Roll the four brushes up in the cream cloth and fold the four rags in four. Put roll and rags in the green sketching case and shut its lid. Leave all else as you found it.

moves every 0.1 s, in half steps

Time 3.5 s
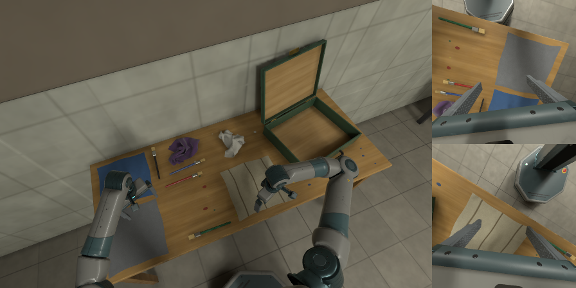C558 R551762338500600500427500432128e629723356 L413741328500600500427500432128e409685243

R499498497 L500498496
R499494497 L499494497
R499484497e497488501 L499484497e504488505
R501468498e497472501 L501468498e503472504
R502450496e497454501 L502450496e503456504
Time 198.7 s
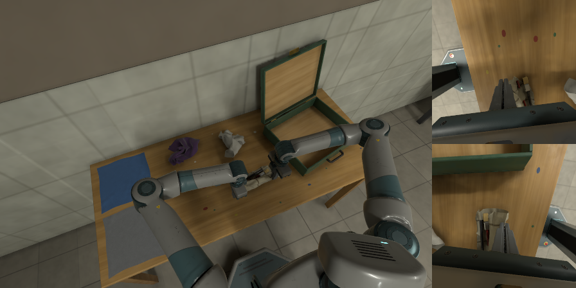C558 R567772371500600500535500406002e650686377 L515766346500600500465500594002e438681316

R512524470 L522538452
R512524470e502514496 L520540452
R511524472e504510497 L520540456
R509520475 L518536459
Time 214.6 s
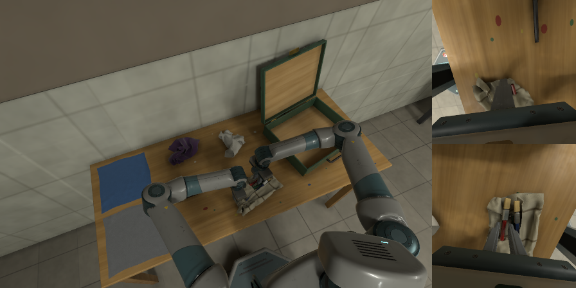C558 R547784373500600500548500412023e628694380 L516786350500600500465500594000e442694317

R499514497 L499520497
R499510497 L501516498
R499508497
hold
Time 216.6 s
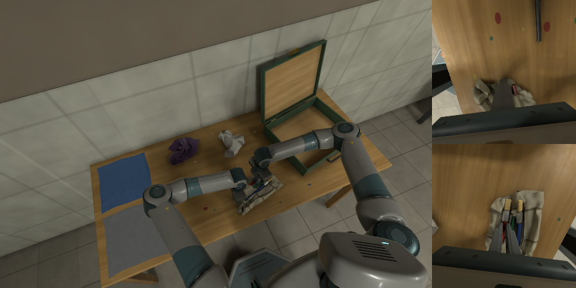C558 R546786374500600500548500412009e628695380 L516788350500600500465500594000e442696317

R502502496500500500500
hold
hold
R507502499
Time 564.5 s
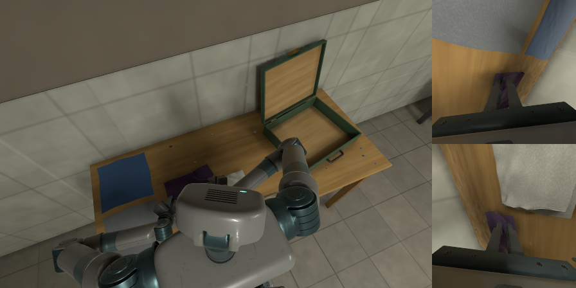C558 R483784374458569559497564423016e580720380 L434784351494569572433443548016e359723278

R520498481 L499498472
R522496480498500499500 L499496468497500501500
R522494480495500497503 L499492468494500499503
R519484483486500492500e506474515 L498484471484500496500e484476507
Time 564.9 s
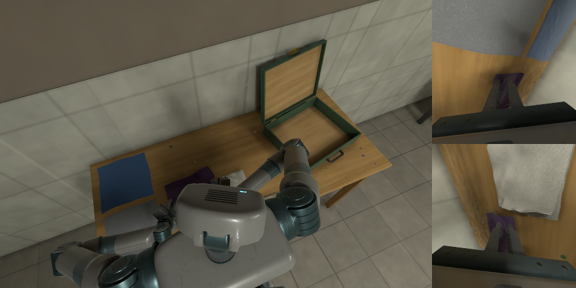C558 R486784371459570558498563422019e582720378 L434784346493570571433444549019e358723275

R518476485475498487500e500454530 L497476476473500495500
R515468490468498483500e497440539 L497468480465502492500
R513466489462500482506e492434544 L498464483459500491506
R511462492462506482500 L498462487457496490500
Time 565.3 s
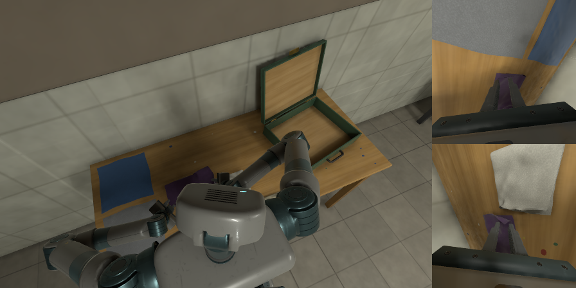C558 R488779369466583544503548412025e582712384 L433779343497583556431458559025e355716280

R507460495462510482504 L498460492457490490504
R505458498462514482500 L498458495460486490500
R504458500464518483505 L497458496460482490504
R504456502464518483500 L496456498462482490500
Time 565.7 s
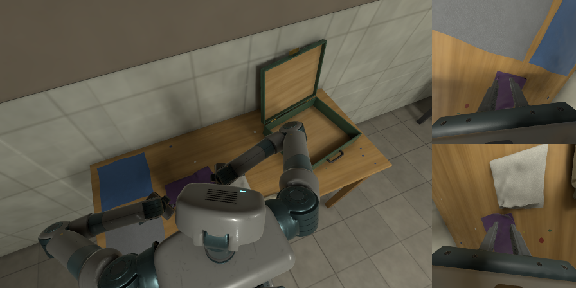C558 R489773369478593528500529404034e579703390 L433773342499593536424476561033e354709289

R502458501464518483500 L496456498462482490503
R502460501467516484500 L499460497466484491500
R501466498474514488500 L501468498473486492500
R501478498483508493500 L501478498482492495500
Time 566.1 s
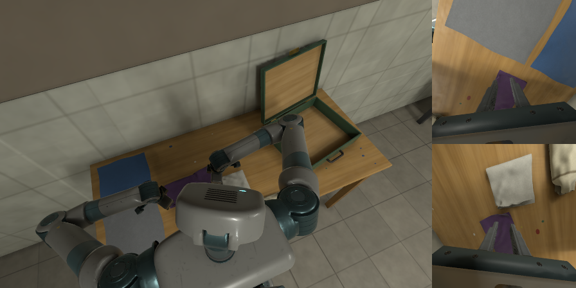C558 R489767370488598513493512401034e576695393 L432767342501598518418491557036e353702296

R501488498490504497503
hold
R501498498
hold
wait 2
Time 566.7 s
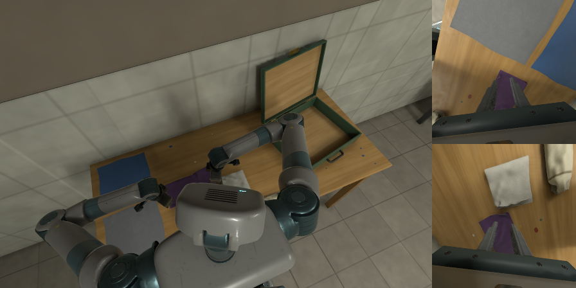C558 R489766370489599510492509401037e576694394 L432766342502599516418493556036e353701297

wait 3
R503500499 L501500498
hold
hold
R497500496500506500500 L498500504499508502500
R494500494500510500500 L497500510499518502500
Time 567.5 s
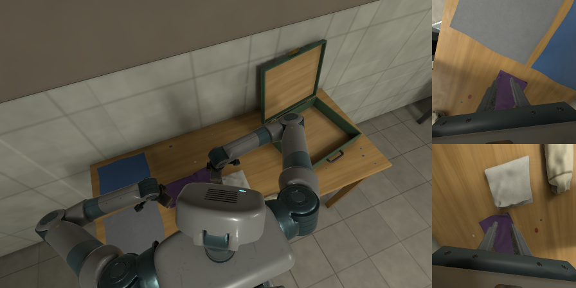C558 R490767370489599510491509401037e576694394 L432766342502599516418493557036e353701297

R489500492498516499500 L496500516498530504500e497476514
R487500491496520498500 L494500519498538504500
R486500488496522498500 L492498523498542504500
R486500488496524498500 L490500522498544504500
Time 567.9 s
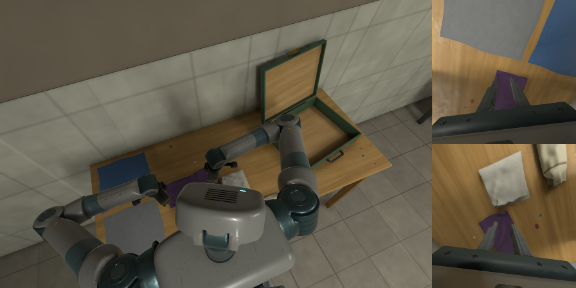C558 R488767369491599510481508402037e572696394 L431767345503599514431492572036e353697299

R484498487496524498500e471508502 L489498524498546504500
R484498487496524498503e471506502 L489498524498546504500
R483498489496524498500 L491498525497546505500
R483500489496524498500 L491500525497546505500
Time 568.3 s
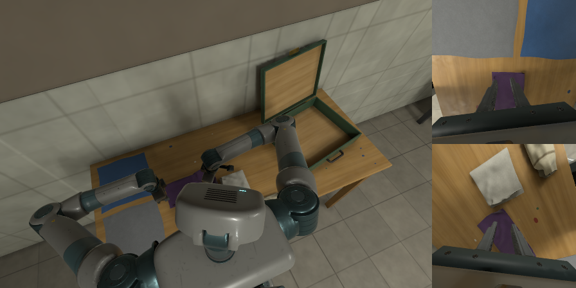C558 R485767367493599509468506406040e567698394 L429767350504599511452492587036e352693301

R483500489496524498500 L492500523497546505500
R486500488496524500500 L492498523498546504500
R486500488496524500500 L492498523496544503500
R486500488496524500500 L491498525498544504500
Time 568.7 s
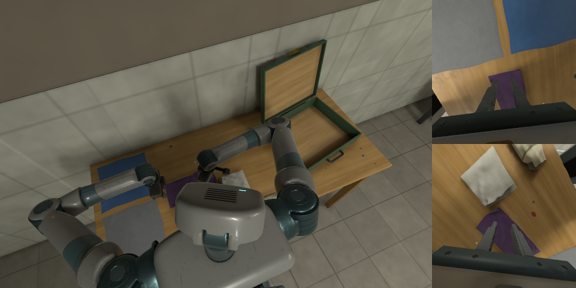C558 R482767365495600507455504411040e564700394 L427767354504600508477493597036e353690304

R484500487496524498500 L491500525498546504500
R484500487496524498503 L491500525498546504500
R484500487496524498500 L489500524498546504500
R484500487496524498500 L489500524497546505500
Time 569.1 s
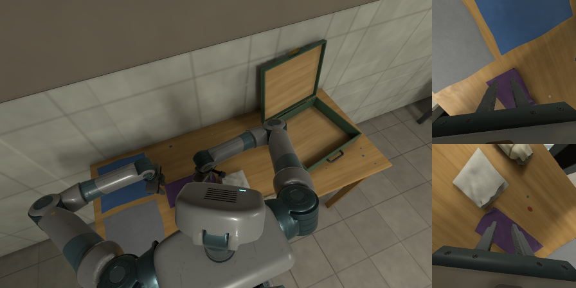C558 R479767364497600506443503418043e559702393 L426767358504600506503494600036e353687307

R484500487496524498500 L492498523497546505500
R484500487496524498500 L491498525498546504500
R484500487496524500500 L491498525498544504500
R484500487496524500500 L489500524498544504500
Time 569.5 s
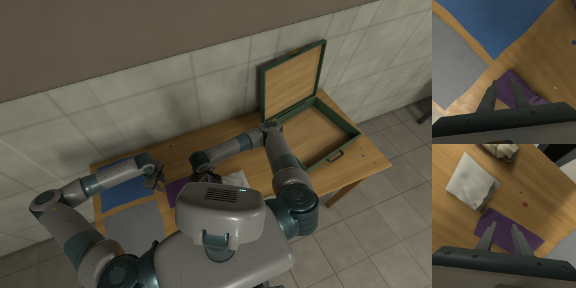C558 R477768362499600504432502427043e555705392 L424767362503600503529496595036e355685310

R485500490496524500500 L489498524498544504500
R483500489496524498503 L492498523498546504503
R483500486496524498500 L491500525497546505500e513482526
R476500485496522498500 L493502521495546504500
